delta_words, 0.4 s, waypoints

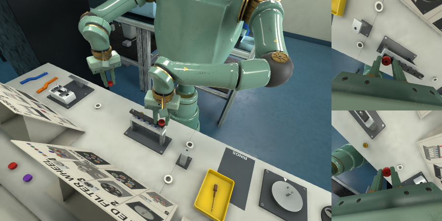R -212 450 574, 0 100 1, -82 1 -57, 21. L 9 488 406, -1 100 -1, -98 0 20, 31. Base. Camera 642, 4 73 69, 100 -5 0

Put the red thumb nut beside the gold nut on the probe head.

R right 0 tipaway 0 close 21 L right 1 ccw 43 B500500500
